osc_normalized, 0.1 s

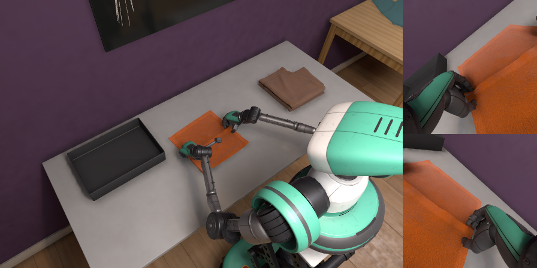R 606 -104 26, 5 5 -100, 99 15 6, 32, tips 15 23 124, 21 70 126, 4 70 125, -13 71 121, -27 73 109. L 579 148 22, 5 -3 -100, -100 -4 -5, 19, tips 15 -32 123, 21 -65 124, 4 -66 125, -12 -63 121, -28 -65 110. Base. Camera -111 567 1279, 49 -34 -80, -57 -82 0

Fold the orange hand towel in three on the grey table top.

[0.000, 0.000, 0.000, 0.000, 0.000, 0.000, 0.34, 0.000, 0.000, 0.000, 0.000, 0.000, 0.000, 0.000, 0.000, 0.000, 0.000, 0.000, 0.000, 0.000, 0.000, 0.000, 0.000, 0.000, 0.000, 0.000, 0.000, 0.000, 0.57, 0.000, 0.000, 0.000, 0.000, 0.000, 0.000, 0.000, 0.000, 0.000, 0.000, 0.000, 0.000, 0.000, 0.000, 0.000, 0.000, 0.000, 0.000]
